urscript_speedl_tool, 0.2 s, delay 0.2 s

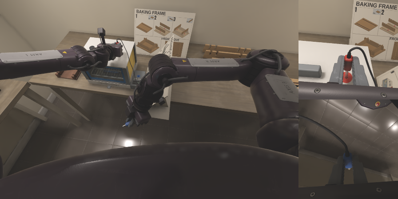R -83 503 173, -42 88 -21, 46 0 -89, 14. L -175 433 593, 15 37 92, 99 0 -16, 14. Base. Head -6 60. Camera 687, 0 87 49, 100 0 0

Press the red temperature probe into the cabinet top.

speedl(in_tool([0.000, 0.000, 0.000, 0.00, 0.00, 0.00]), a=5) # right
rq_move(255) # right
speedl(in_tool([-0.054, -0.001, 0.021, 0.00, 0.00, 0.00]), a=5) # left
rq_move(255) # left
set_base([0.000, 0.000, 0.00])
set_head([0.00, 0.00])
